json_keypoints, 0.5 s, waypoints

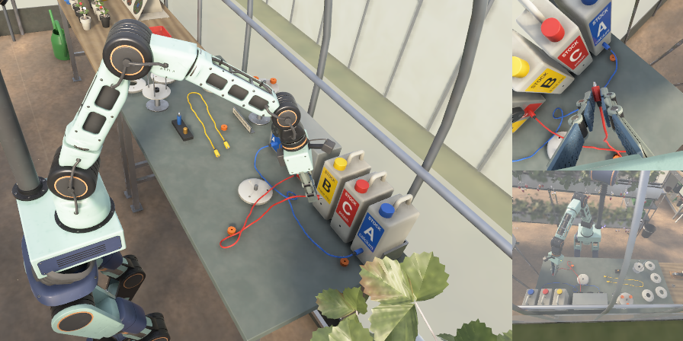R 573 -252 218, 35 -21 -91, -52 -85 0, 13. Base. Camera -19 -807 1015, 43 59 -68, 86 -49 11
{"arm": {"points": [530.8, -226.0, 327.1, 581.6, -237.4, 217.7, 564.1, -265.9, 217.7]}, "base": [0.0, 0.0, 0.000]}

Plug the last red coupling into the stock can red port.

{"arm": {"points": [585.1, -274.6, 199.5, 632.1, -263.5, 88.8, 631.1, -290.5, 89.0]}, "base": [0.1, 0.0, 0.000]}
